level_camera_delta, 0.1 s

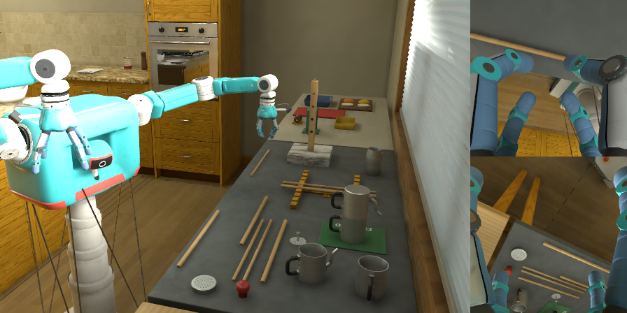R -398 344 960, 0 100 0, 52 0 85, 126, tips 0 -73 123, 72 0 123, 0 72 123, -72 0 123. L 134 521 1765, 1 100 -1, 69 -1 -72, 40, tips 0 27 123, 27 0 123, 0 -27 123, -26 0 123. Base. Camera 664, 0 33 94, 100 0 0

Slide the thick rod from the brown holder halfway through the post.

R500500500500500500500 L500500500t500500499i500500500m500500500r500500500 B518500500
